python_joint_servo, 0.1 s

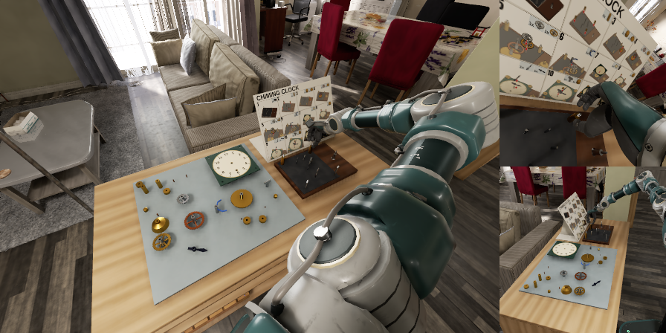R joints 44 101 -86 72 100 -15 21, 332 -746 93, 7 -1 -100, 71 -71 6, 26, tips 15 26 125, 24 67 126, 6 68 125, -10 40 66, -22 39 59. Torso joints 658. Base. Head -49 47. Camera 104 -67 649, 45 -51 -74, -75 -66 0
arm.servo_j([0.775, 1.763, -1.501, 1.254, 1.748, -0.257, 0.371])
arm.gripper.move(0.026)
arm.move_thumb(0.015, 0.026, 0.125)
arm.move_index(0.024, 0.067, 0.126)
arm.move_middle(0.006, 0.068, 0.125)
arm.move_ring(-0.010, 0.040, 0.066)
arm.move_little(-0.022, 0.039, 0.059)
torso.move(0.658)
base.move(0.000, 0.000, 0.000)
head.move(-0.849, 0.822)

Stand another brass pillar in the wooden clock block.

arm.servo_j([0.736, 1.807, -1.392, 1.379, 1.529, -0.318, 0.561])
arm.gripper.move(0.031)
arm.move_thumb(0.015, 0.024, 0.125)
arm.move_index(0.024, 0.070, 0.126)
arm.move_middle(0.007, 0.069, 0.125)
arm.move_little(-0.021, 0.039, 0.059)
head.move(-0.847, 0.822)
